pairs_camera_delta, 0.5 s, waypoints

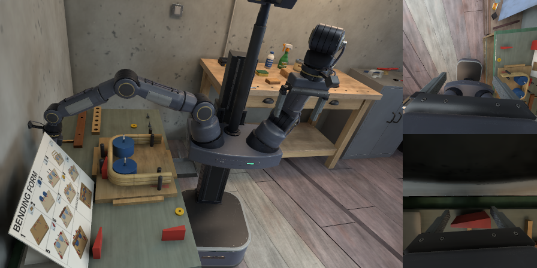R -671 100 1168, -39 81 43, -33 -56 76, 96. L 286 -59 812, -16 83 54, -98 -8 -16, 110. Base. Camera 1601, 16 -83 -54

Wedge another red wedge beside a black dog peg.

R: position x=+1 y=+0 z=+1 rotation rx=+0.1 ry=+0.1 rz=-0.1 grip=-40 | L: position x=+0 y=+0 z=+0 | base forward=+0 left=+0 turn_left=+0.0
